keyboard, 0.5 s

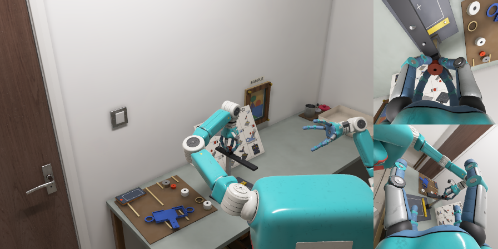R 535 848 1462, -95 7 -30, -30 -1 95, 126, tips 0 -73 123, 72 0 123, 0 72 123, -72 0 123. L 183 998 1615, 0 100 2, -50 1 -86, 25, tips 0 17 123, 19 0 123, 0 -21 123, -19 0 123. Base. Camera 1253, -1 47 88, 100 3 0

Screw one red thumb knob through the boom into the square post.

L> r1 w1 q30 z17 thumb 0 11 0 index 9 0 1 middle 0 -6 0 ring -8 0 0
